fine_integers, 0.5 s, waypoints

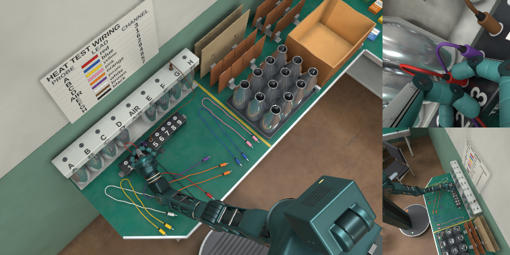R 692 -2 63, 88 -32 -34, -34 6 -94, 21, tips 0 29 104, 14 8 135, -10 6 135. Base. Camera 190 252 1505, 24 -30 -92, -77 -64 1
69171,-167,6318,-12959,17263,-12610,2061,0,2868,10400,1381,797,13499,-970,560,13456,0,0,0

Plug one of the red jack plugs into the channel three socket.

69027,-192,5455,-13154,17340,-12581,592,0,2882,10451,478,238,12901,-88,101,12830,14,0,4
